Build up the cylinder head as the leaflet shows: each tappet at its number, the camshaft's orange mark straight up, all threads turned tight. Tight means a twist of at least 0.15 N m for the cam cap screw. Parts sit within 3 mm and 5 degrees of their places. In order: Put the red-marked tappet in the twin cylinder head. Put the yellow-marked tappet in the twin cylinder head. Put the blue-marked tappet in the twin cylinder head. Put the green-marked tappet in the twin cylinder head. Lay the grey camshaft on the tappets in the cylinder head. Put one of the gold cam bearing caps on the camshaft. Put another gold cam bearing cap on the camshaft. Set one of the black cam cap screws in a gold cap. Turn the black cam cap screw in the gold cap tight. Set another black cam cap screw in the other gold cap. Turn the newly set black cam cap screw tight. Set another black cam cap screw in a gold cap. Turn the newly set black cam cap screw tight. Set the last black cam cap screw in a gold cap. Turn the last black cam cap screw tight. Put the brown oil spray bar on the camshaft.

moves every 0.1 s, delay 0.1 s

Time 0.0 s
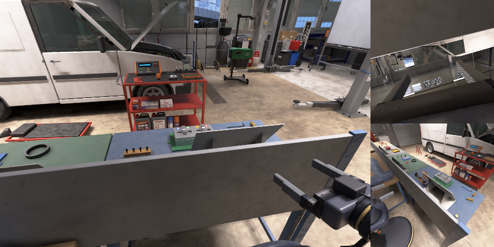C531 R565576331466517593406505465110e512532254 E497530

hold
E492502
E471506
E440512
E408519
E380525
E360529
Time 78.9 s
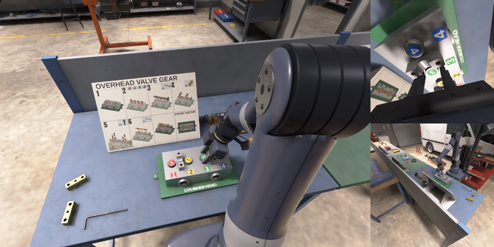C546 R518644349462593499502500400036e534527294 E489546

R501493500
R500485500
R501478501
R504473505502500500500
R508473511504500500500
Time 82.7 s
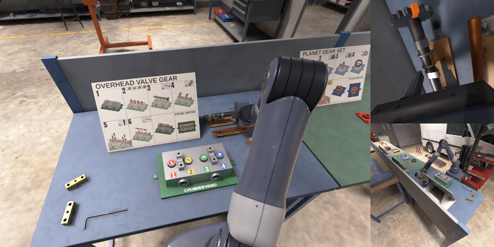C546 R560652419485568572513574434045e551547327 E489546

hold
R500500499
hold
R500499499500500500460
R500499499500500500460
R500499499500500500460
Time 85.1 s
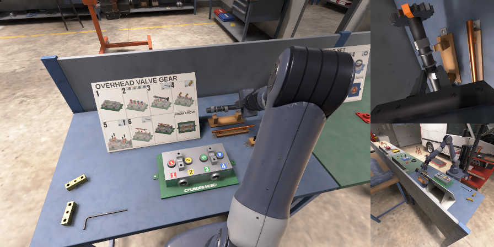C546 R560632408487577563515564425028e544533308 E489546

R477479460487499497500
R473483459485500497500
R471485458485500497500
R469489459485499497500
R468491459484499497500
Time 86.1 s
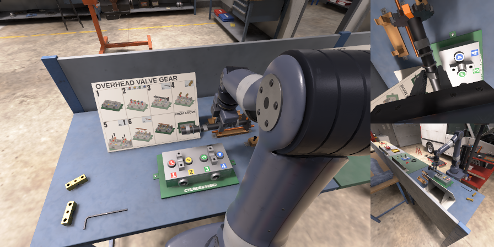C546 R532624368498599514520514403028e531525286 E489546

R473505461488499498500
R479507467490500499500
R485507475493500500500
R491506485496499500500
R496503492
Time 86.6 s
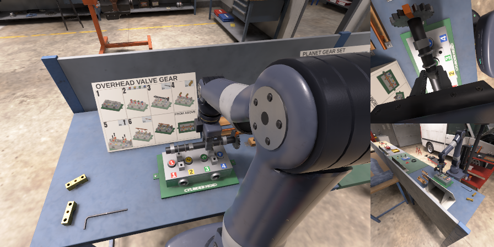C546 R520628350502600495520495402028e529525283 E489546

hold
R500497499
R500496499
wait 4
R501496500
hold
hold
hold
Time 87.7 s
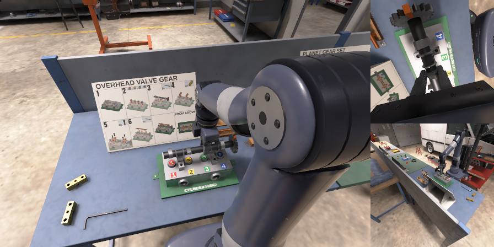C546 R518630348502600493520493402028e529525283 E489546

R501498499
R501501499
R501506499500501500500
R501509500
R501509500
R501507499
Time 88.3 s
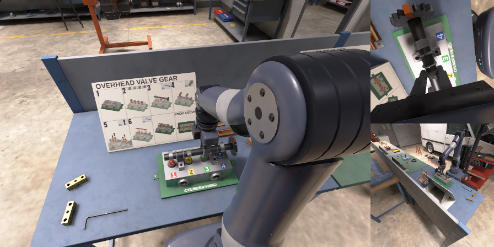C546 R519635348502600493520493402028e528525287 E489546

R501506499
R500505500
R500505500
R501504499
R501502499
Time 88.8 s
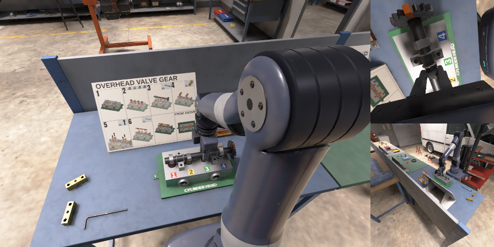C546 R519640349502600494520493402028e528526290 E489546

R501500498
hold
hold
R501496500500500500500
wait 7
R500500499500500500510
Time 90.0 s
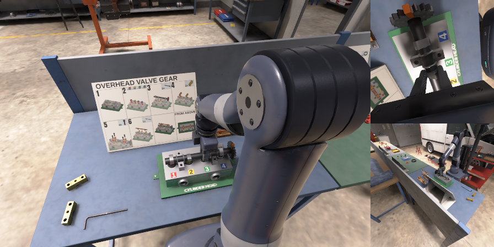C546 R519641349502600494520494402028e528526290 E489546

R500500499500500500506
R501500499
hold
hold
R500499499
R500495498
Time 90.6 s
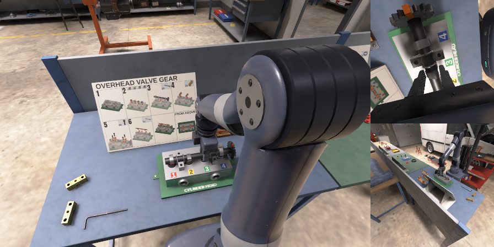C546 R519641349502600494520494402034e528526291 E489546

R500487499
R498480499
R492476498
R484475495
R472479489499501502500
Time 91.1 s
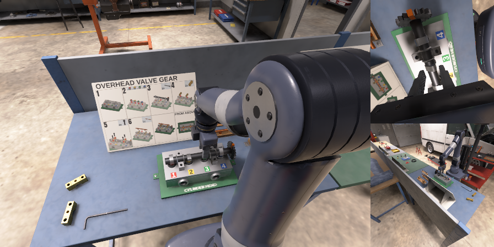C546 R516632348502600494519494402034e528525283 E489546

R461485484499501503500
R452490480500501504500
R446494477500501505540
R443498475500501506540
R442500475500501506540
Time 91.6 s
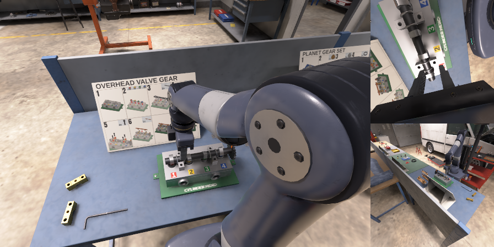C546 R495626340497600494518495402037e527524278 E489546

R441502475499501507540
R442504476499502507535
R441507476500502507500
R442508476500501507500
R442509476500501507500
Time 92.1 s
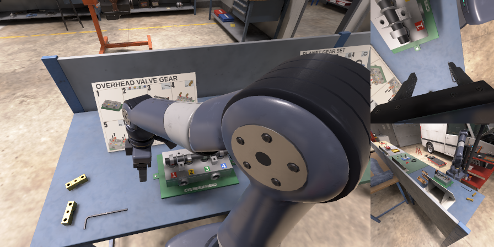C546 R464627328487599495516497401082e522525279 E489546

R443511476500502507500
R442513476499502508500
R444515477499501507500
R446517478500501506500
R446519478500501506500
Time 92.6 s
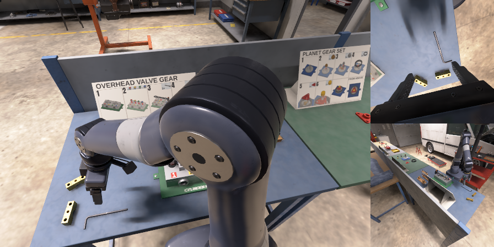C546 R430634314474597495514499401090e503529284 E489546

R448522479500501506500
R452525480500501506500
R461524484500501504500
R472521489500501503500
R484515494
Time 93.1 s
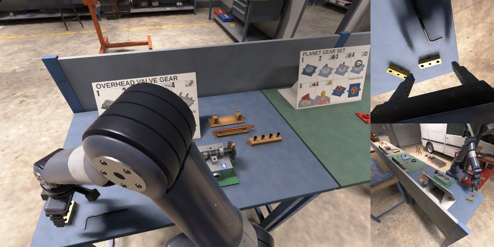C546 R407645305467594496513500401090e487537285 E489546

R493510497
R498504499
R500501500500500501500
hold
hold
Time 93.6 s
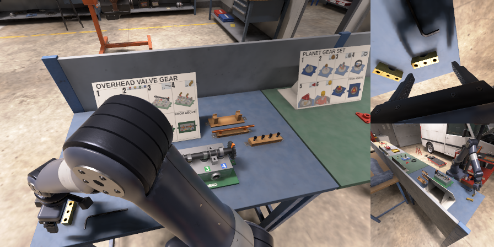C546 R402650303465594496512500401090e482540285 E489546

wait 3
R502499501
hold
R501499500
hold
hold
R501501501
R502503503
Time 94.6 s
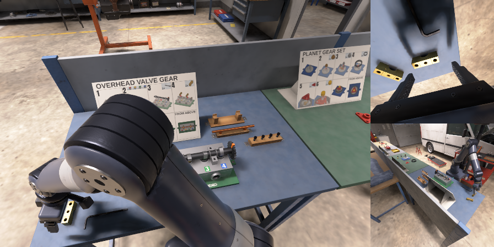C546 R402650303465594496512500401090e482540285 E489546

R502506505
R502509506500501500500
R503512506
R503514505
R502514504
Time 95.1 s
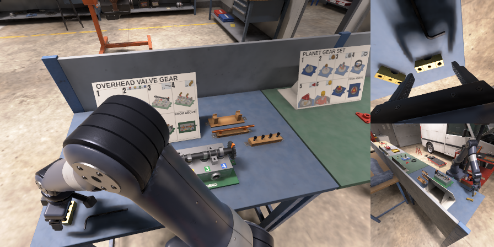C546 R403654306465594496511500401090e480541287 E489546

R501512502
R501508500
R501504500
R501502500
hold
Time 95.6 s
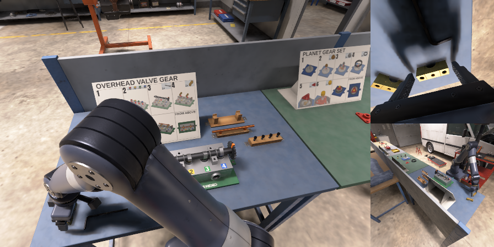C546 R403660307465594496511500401090e477544289 E489546

hold
R501499499500500500460
R501499499500500500460
R501499500500500500460
R501499500500500500460
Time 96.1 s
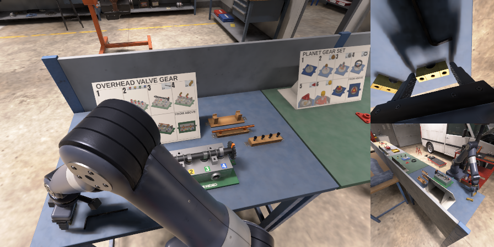C546 R403660306465594496511500401072e477544289 E489546

R501499500500500500460
R501499500500500500490
R501499500500500501490
R501499500500500501490
hold
hold
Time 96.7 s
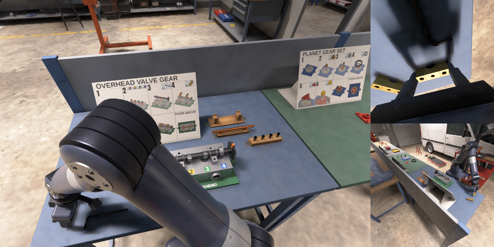C546 R403660307465594496511500401070e477544289 E489546

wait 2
R501496500
R503491501
R509483503
R516475507
R527468511500499500500
R536465515
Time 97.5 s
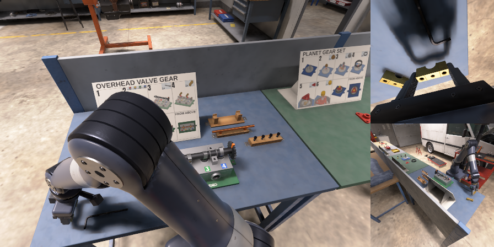C546 R406654308465593496511500401070e483540288 E489546

R544465519500499499500
R548468521500499499500
R552470522500498499500
R555473523
R555477523500498500500
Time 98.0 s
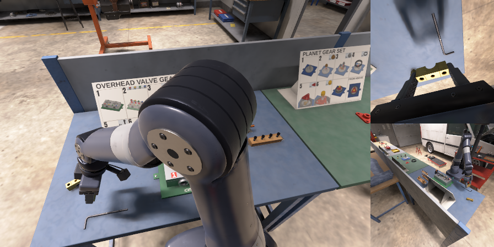C546 R432635319465594495514500401070e510527284 E489546

R557479524
R557482524501498499500
R559485525
R559489525500498499500
R559492526
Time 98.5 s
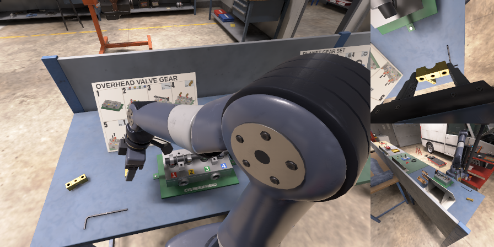C546 R463625331465594494517500401070e526524278 E489546

R559497526500499499500
R558502524501499499500
R550507521501499499500
R539510517
R525510511500499499500
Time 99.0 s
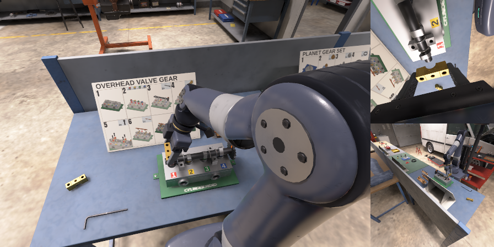C546 R491626342465594494519500402070e529524279 E489546

R513508506
R506505502
hold
hold
hold
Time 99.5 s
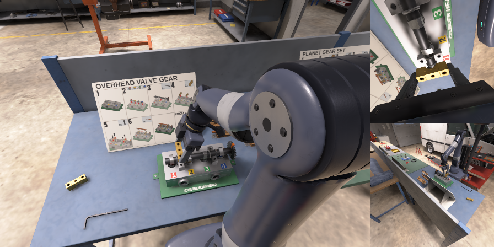C546 R496629345466594493520500402070e529525282 E489546

hold
hold
R500500500
hold
R500499500
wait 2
R501502500
R501504500
R501507500501500500500
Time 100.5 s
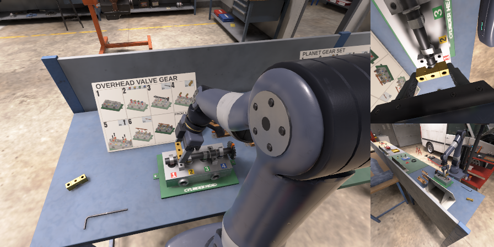C546 R496629345466594493520500402070e529525282 E489546

R502509500
R502510500
R501510500
R500509500
R500508499
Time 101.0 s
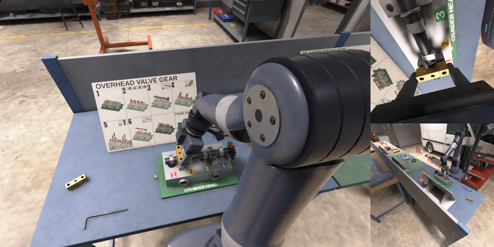C546 R496635345466594494520501402070e528525286 E489546

R501505499
R501503500
hold
hold
R500500500500500500510
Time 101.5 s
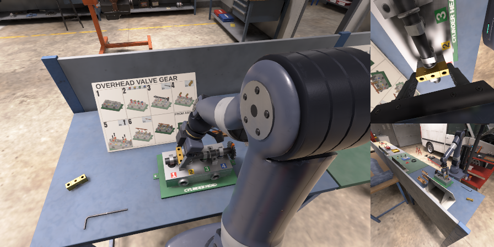C546 R496636345466594494520501402070e528525287 E489546

R500500500500500500506
hold
hold
hold
R501496500
R500492499
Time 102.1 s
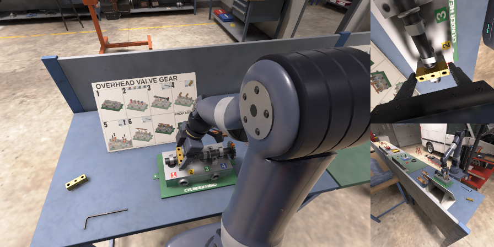C546 R496636345466594494520501402076e528525287 E489546

R499485499
R496479499501498500500
R487476498503495500500
R476478496505491500500
R462483493509484500500
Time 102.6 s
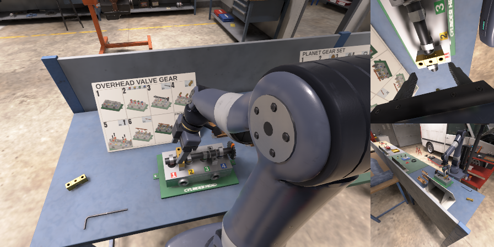C546 R492627344466594495525504403076e528524281 E489546

R451489491512478499514
R445495491514473498500
R440499490516469498500
R441504490517468498500
R442507491517466497500
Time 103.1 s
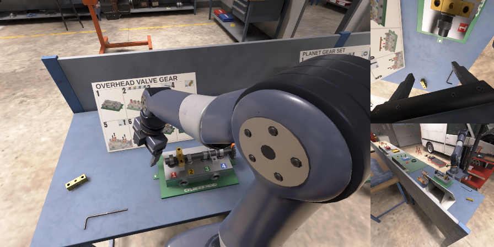C546 R461624340471596505571525434090e523525280 E489546

R443509491517465496500
R445511491517465495500
R444515491517464494500
R446517491516466494500
R445520491516466493500
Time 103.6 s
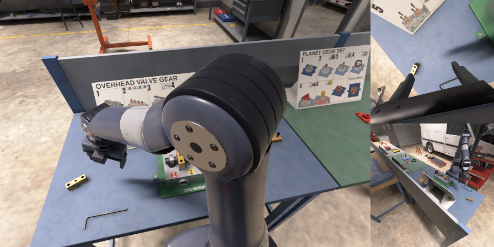C546 R433629336475595516596527493090e509528286 E489546

R446522491516468492500
R447527491514469492500
R450530492513472492500
R460530494510478493500
R470527495507484495500
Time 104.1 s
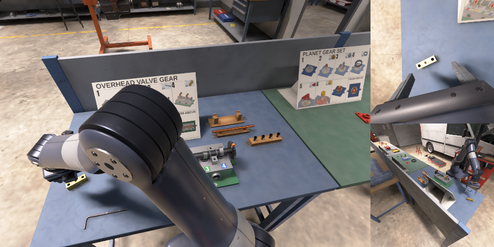C546 R403644331478594527585504553090e481542289 E489546

R483519497504491498500
R492512499502496499500
R498505500501498500500
R500501500
hold
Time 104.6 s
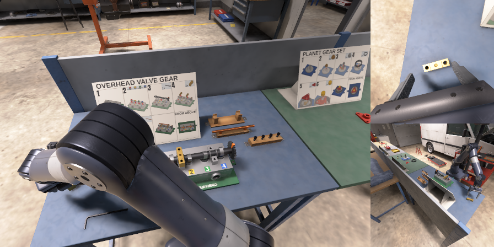C546 R398651331478593529579500561090e475547290 E489546

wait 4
R502499500
hold
hold
hold
R500499502
R500498504
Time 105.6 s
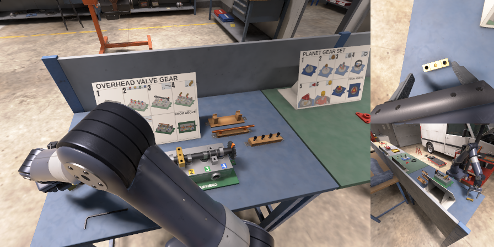C546 R398650331478593529579500561090e475546290 E489546

R501498506
R501498506
R501499506
R500499506
hold
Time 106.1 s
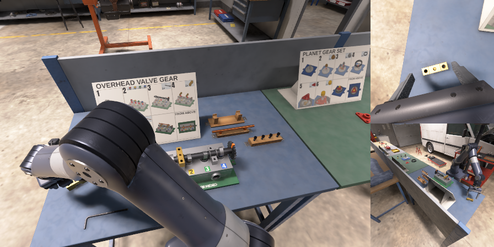C546 R398650334478593529579500561090e475547292 E489546

hold
hold
R501501500
R502504500
R502508500
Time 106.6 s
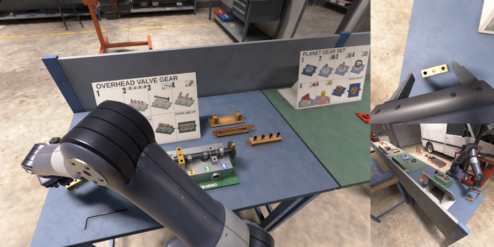C546 R398650335478593529579500561090e474547292 E489546

R501511500
R502513500
R502514499
R501512499
R501510500
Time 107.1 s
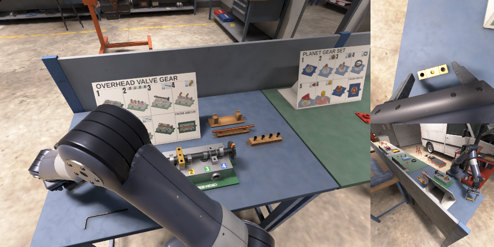C546 R398658335478593529579500561090e471550293 E489546

R501506500
R501503500
R501501500
hold
R501499500500500500460
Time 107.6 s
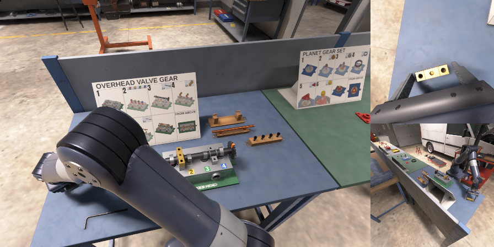C546 R398660335478593529579500561090e471551293 E489546

R501499499500500500460
R501499499500500500460
R501499500500500500460
R501499500500500500460
R501499500501500500490
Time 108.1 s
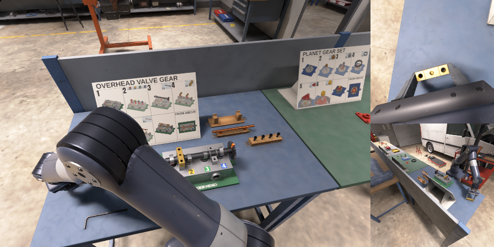C546 R398660335478593529579500561070e471551293 E489546

R501499500501500500490
R501499500500500501490
hold
R501499500500500500500
hold
